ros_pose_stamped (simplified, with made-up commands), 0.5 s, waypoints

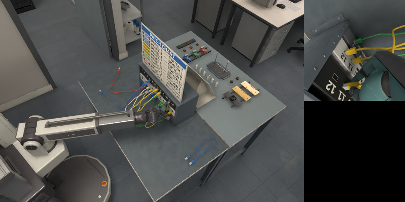R 754 -371 212, 98 19 -1, -4 13 -99, 0, tips 11 47 120, 15 66 123, 6 33 71, -8 29 64, -17 30 56. Base. Camera 50 -868 1400, 44 40 -80, 67 -74 0
pose: {position: {x: 0.7537, y: -0.3714, z: 0.2122}, orientation: {x: -0.518, y: 0.489, z: -0.408, w: 0.571}}
gripper: {position: 0.0000}
thumb: {thumb_x: 0.0108, thumb_y: 0.0467, thumb_z: 0.1196}
index: {index_x: 0.0152, index_y: 0.0657, index_z: 0.1227}
middle: {middle_x: 0.0062, middle_y: 0.0331, middle_z: 0.0706}
ring: {ring_x: -0.0081, ring_y: 0.0288, ring_z: 0.0640}
little: {little_x: -0.0170, little_y: 0.0305, little_z: 0.0560}
base: {forward: 0.0000, left: 0.0000, turn_left: 0.000}

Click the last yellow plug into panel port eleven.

pose: {position: {x: 0.7649, y: -0.3750, z: 0.2165}, orientation: {x: -0.513, y: 0.490, z: -0.411, w: 0.572}}
thumb: {thumb_x: 0.0225, thumb_y: 0.0824, thumb_z: 0.0934}
index: {index_x: 0.0246, index_y: 0.0199, index_z: 0.0999}
middle: {middle_x: 0.0067, middle_y: 0.0325, middle_z: 0.0703}
ring: {ring_x: -0.0079, ring_y: 0.0293, ring_z: 0.0631}
little: {little_x: -0.0164, little_y: 0.0305, little_z: 0.0564}
